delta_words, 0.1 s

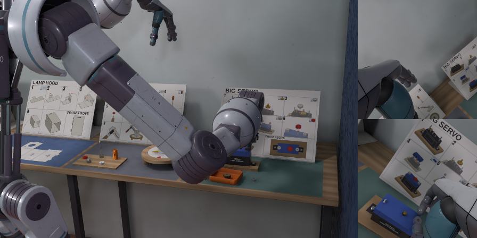R 254 623 1508, 1 100 -2, 31 2 95, 9, tips 24 37 133, 26 79 135, 9 54 92. L -72 191 1643, 0 100 0, -52 0 -85, 119, tips 21 14 152, 30 -130 154, 6 -130 154. Base. Camera 704, -1 31 95, 100 5 0

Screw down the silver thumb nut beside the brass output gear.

R up 1 away 3 tipaway 1 ccw 22 tipleft 1 close 1t500500500i500500500m500500500 L right 0 tipaway 0 B500500500
